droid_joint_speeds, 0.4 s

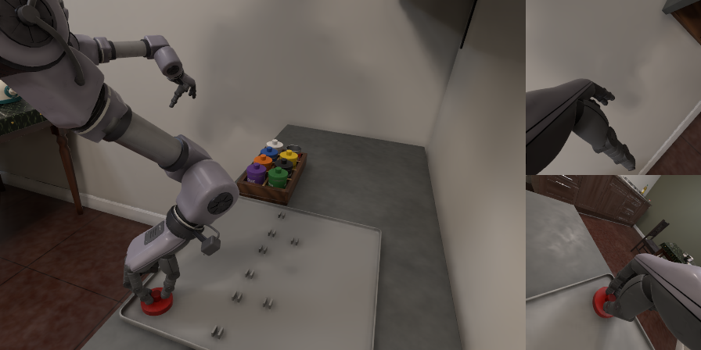R joints -47 22 97 39 -82 -156, -70 -367 30, -1 0 -100, -87 50 1, 12, tips 14 30 125, 21 57 126, 5 59 125, -11 40 66, -27 38 59. L joints -5 12 95 152 55 -158, 454 349 130, 1 45 -89, -96 -25 -14, 96, tips 15 12 123, 26 -105 124, 5 -106 125, -16 -106 122, -40 -102 103. Torso joints 702. Base. Camera -246 -786 503, 64 61 -47, 71 -70 5

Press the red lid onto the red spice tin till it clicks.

[-0.18, 0.15, 0.36, 0.13, -0.07, 0.23, 1.00, 0.007, 0.055, -0.026, -0.003, -0.029, -0.012, 0.000, -0.028, -0.013, 0.000, 0.000, -0.012, 0.000, 0.000, -0.007, 0.00, 0.00, 0.00, 0.00, 0.00, 0.00, 0.00, 0.000, 0.000, 0.000, 0.000, 0.000, 0.000, 0.000, 0.000, 0.000, 0.000, 0.000, 0.000, 0.000, 0.000, 0.000, 0.000, 0.000, 0.000, 0.000]
